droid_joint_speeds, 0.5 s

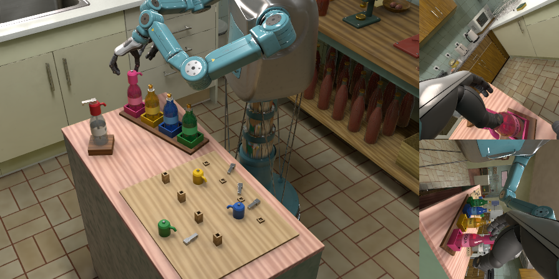R joints 32 45 -31 109 101 -55 -96, 459 -117 1059, 55 48 -69, -40 87 29, 67, tips 15 6 125, 21 88 126, 4 88 125. L joints 68 6 -62 88 26 -96 63, 540 -6 1068, 0 0 -100, -100 -2 0, 52, tips 15 -13 124, 24 -80 125, 7 -81 125. Torso joints 397. Base. Camera 602 1689 2098, -17 -75 -63, -98 22 0

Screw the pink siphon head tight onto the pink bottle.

[0.32, -0.44, -0.22, -0.61, 0.07, -0.46, -0.80, 0.30, 0.000, 0.000, 0.000, 0.000, 0.000, 0.000, 0.000, 0.000, 0.000, 0.00, 0.00, 0.00, 0.00, 0.00, 0.00, 0.00, 0.45, 0.000, 0.000, 0.000, 0.000, 0.000, 0.000, 0.000, 0.000, 0.000, 0.000, 0.000, 0.000, 0.000]
